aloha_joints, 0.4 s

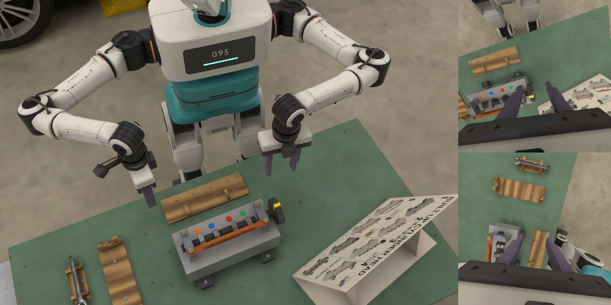R joints 93 59 -75 109 -83 106 131, 423 -284 253, 1 0 -100, -98 -18 0, 60. L joints 98 26 -82 95 -82 101 -111, 450 86 254, 0 0 -100, 3 100 0, 60. Torso joints 389. Base. Camera 1039 -197 1342, -52 12 -84, 26 96 -2
[1.703, 0.448, -1.428, 1.663, -1.430, 1.756, -1.930, 0.47, 1.624, 1.025, -1.317, 1.903, -1.451, 1.844, 2.285, 0.47, 0.389, 0.000, 0.000, 0.000]

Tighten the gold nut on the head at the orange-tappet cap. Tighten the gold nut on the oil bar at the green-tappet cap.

done
